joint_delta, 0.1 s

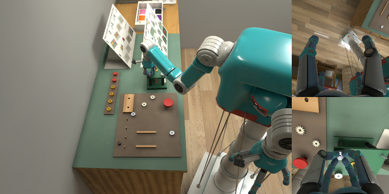R joints -7 17 107 97 1 -114 84, -115 -659 126, -2 -1 -100, -98 20 1, 14, tips 0 -12 121, 13 0 122, 0 15 122, -17 0 122. L joints 106 25 -65 79 -74 102 -11, 418 -6 507, 0 0 -100, 0 -100 0, 126, tips 0 73 123, 73 0 123, 0 -73 123, -73 0 123. Torso joints 664. Base. Camera 782 -120 1165, -53 -35 -77, -48 87 -6

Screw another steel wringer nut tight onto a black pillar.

R502497500494499503502486t500509494i483500489m500482489r519500489 L501499500499500500500500 B500500500
